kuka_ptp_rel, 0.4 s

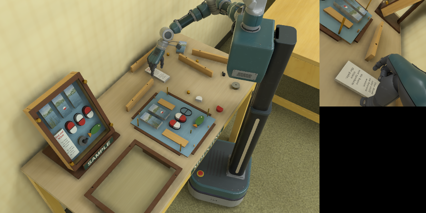R joints 54 56 -83 93 94 -37 -43, 496 -163 39, 0 0 -100, 40 92 0, 49, tips 15 3 124, 15 90 125, 6 44 74, -10 40 66, -22 39 60. Torso joints 778. Base. Camera 133 1117 1326, 17 -61 -77, -97 -26 0

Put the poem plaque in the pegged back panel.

PTP_REL {A1 -0.34, A2 -0.37, A3 0.06, A4 -0.70, A5 0.24, A6 0.18, A7 -0.60}
GRIP(45.9)
SET_thumb({thumb_x -0.1, thumb_y 2.9, thumb_z 0.0})
SET_index({index_x 0.0, index_y -3.2, index_z 0.0})
